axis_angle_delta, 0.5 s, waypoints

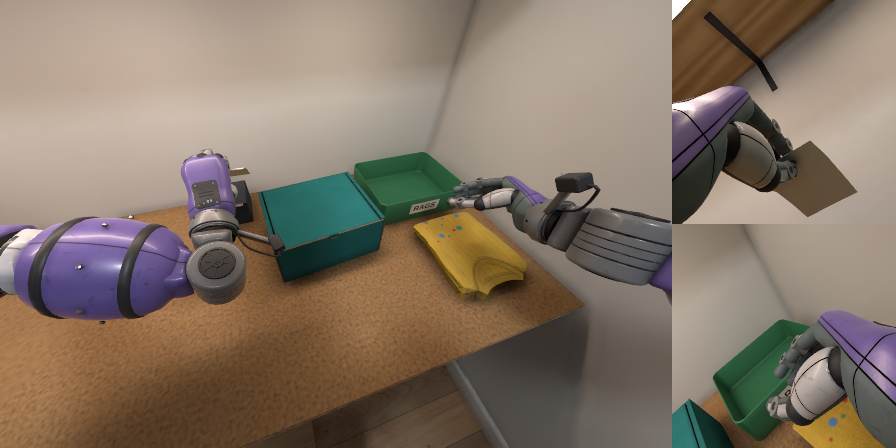R 535 -241 183, 53 69 -50, 79 -61 0, 21, tips 15 29 124, 21 65 125, 4 65 125, -13 66 122. L 558 217 226, 87 32 -38, -35 -13 -93, 0, tips 16 -40 123, 21 -51 125, 4 -52 125, -12 -50 121. Base. Head 0 46. Camera 186 0 464, 70 0 -72, 0 -100 0

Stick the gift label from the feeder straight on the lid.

right position: 2.5 3.0 0.9; rotation: -0.85 0.28 0.45 14.4; gripper: 2.1; thumb: 0.0 0.0 0.0; index: 0.0 0.0 0.0
left position: 0.1 -2.5 0.0; rotation: 0.04 -0.04 1.00 0.5; thumb: 0.1 -0.9 -0.3; index: -0.1 0.6 -0.2; middle: -0.1 0.2 -0.1; ring: -0.1 0.0 0.0
base: 0.0 0.0 0.0
head: 0.0 0.2
